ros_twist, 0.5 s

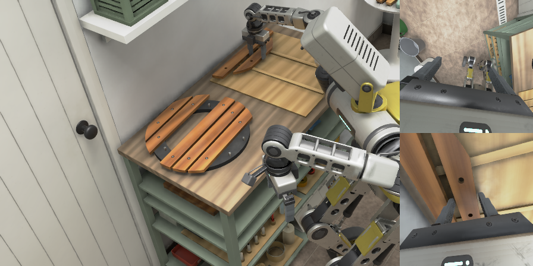R 140 -745 38, -1 0 -100, -58 81 1, 55. L 421 250 303, 0 0 -100, 0 -100 0, 110. Base. Camera 701 1053 1349, -10 -73 -68, -95 26 -14

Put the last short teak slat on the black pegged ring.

right_twist: {linear: {x: 0.001, y: 0.001, z: 0.008}, angular: {x: 0.00, y: 0.00, z: 0.00}}
right_gripper: {position: 0.037}
left_twist: {linear: {x: 0.000, y: 0.000, z: 0.000}, angular: {x: 0.00, y: 0.00, z: 0.00}}
left_gripper: {position: 0.110}
cmd_vel: {linear: {x: 0.000, y: 0.000}, angular: {z: 0.000}}
